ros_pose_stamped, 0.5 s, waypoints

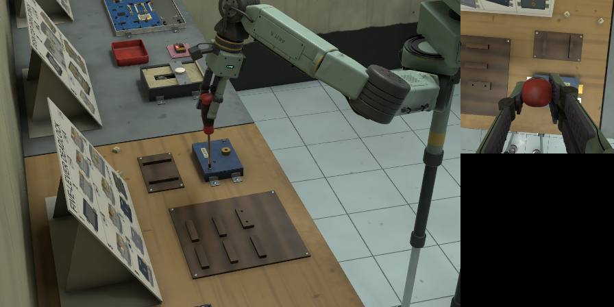R 755 9 196, 29 4 -96, 16 -99 0, 32. Base. Camera 982 1520 1063, -15 -82 -55, -98 18 -1
pose: {position: {x: 0.7554, y: 0.0089, z: 0.1961}, orientation: {x: -0.986, y: -0.081, z: -0.147, w: 0.010}}
gripper: {position: 0.0318}
base: {forward: 0.0000, left: 0.0000, turn_left: 0.000}

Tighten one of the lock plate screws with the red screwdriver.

pose: {position: {x: 0.7584, y: 0.0084, z: 0.1925}, orientation: {x: -0.997, y: -0.081, z: 0.002, w: 0.000}}
gripper: {position: 0.0219}
